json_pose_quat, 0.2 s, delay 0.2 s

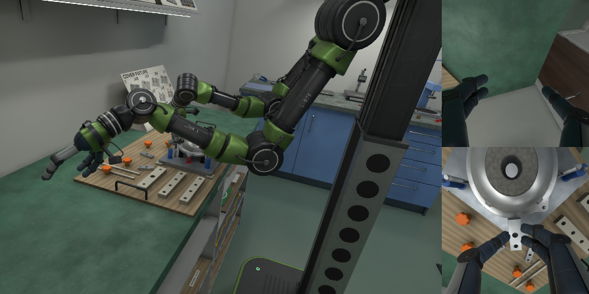R 574 57 109, 0 2 -100, -73 69 1, 16, tips 0 -17 145, 12 16 146, -12 15 147. L 636 523 180, 52 27 -81, 4 94 34, 89, tips 0 53 145, 12 -53 146, -12 -53 146. Base. Camera 142 983 560, 23 -88 -41, -94 -31 12
{"right": {"position": [0.574, 0.057, 0.109], "rotation": [0.004, -0.396, 0.918, 0.006], "gripper": 0.016, "thumb": [0.000, -0.017, 0.145], "index": [0.012, 0.016, 0.146], "middle": [-0.012, 0.015, 0.147]}, "left": {"position": [0.636, 0.523, 0.180], "rotation": [0.261, 0.066, 0.949, 0.162], "gripper": 0.089, "thumb": [0.000, 0.053, 0.145], "index": [0.012, -0.053, 0.146], "middle": [-0.012, -0.053, 0.146]}, "base": [0.000, 0.000, 0.000]}

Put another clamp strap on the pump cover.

{"right": {"position": [0.574, 0.057, 0.102], "rotation": [0.005, -0.398, 0.917, 0.007], "gripper": 0.001, "thumb": [0.000, -0.010, 0.143], "index": [0.012, 0.012, 0.145], "middle": [-0.012, 0.008, 0.144]}, "left": {"thumb": [0.000, 0.053, 0.146], "index": [0.012, -0.052, 0.146]}}
